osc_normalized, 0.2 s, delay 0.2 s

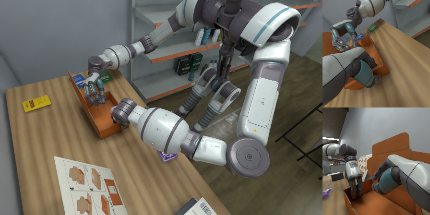R 655 -142 901, -4 82 -56, 73 41 54, 12, tips 22 42 153, 30 74 155, 6 76 155. L 606 -6 821, 0 7 -100, -5 100 7, 3, tips 23 -45 151, 31 -69 154, 6 -69 152. Base. Camera 804 499 1562, -46 -51 -73, -83 54 14

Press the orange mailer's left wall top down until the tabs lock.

[0.006, 0.056, 0.014, -0.092, -0.169, 0.103, 1.00, 0.005, 0.022, 0.000, 0.000, -0.026, 0.001, 0.000, -0.020, 0.000, 0.000, 0.000, 0.000, 0.000, 0.000, 0.000, 1.00, 0.000, 0.000, 0.000, 0.000, 0.000, 0.000, 0.000, 0.000, 0.000, 0.000, 0.000, 0.000]
